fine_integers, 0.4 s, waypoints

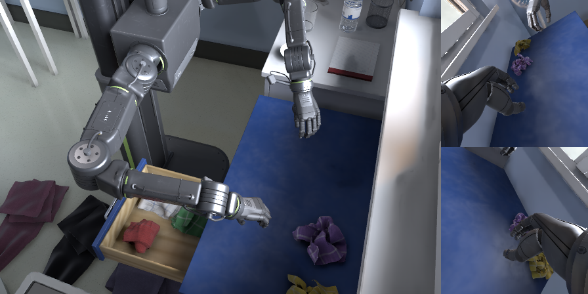R 467 -431 230, 1 3 -100, 79 61 3, 30, tips 12 18 105, 18 60 105, 4 61 106, -10 61 102, -23 63 92. L 527 -130 278, 3 -4 -100, -53 85 -5, 29, tips 13 -19 104, 18 -60 105, 3 -61 105, -11 -60 102, -24 -62 92. Base. Camera 606 -992 1217, -23 60 -77, 95 32 -3
46731,-43074,22977,-13864,-28161,-473,2994,1248,1799,10480,1759,6048,10543,369,6057,10559,-1019,6092,10202,-2290,6252,9197,52702,-12998,27790,-8614,30056,-708,2908,1259,-1856,10434,1770,-5998,10508,319,-6051,10483,-1057,-6016,10229,-2356,-6186,9213,0,0,0

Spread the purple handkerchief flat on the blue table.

61578,-43611,21042,-19230,-24350,691,2971,1240,1804,10482,1757,6008,10563,369,6051,10563,-1021,6173,10204,-2262,6243,9212,52683,-12987,27788,-8610,30066,-707,2911,1262,-1784,10428,1783,-6066,10490,332,-6080,10477,-1094,-6001,10246,-2373,-6146,9252,-16,-7,-2
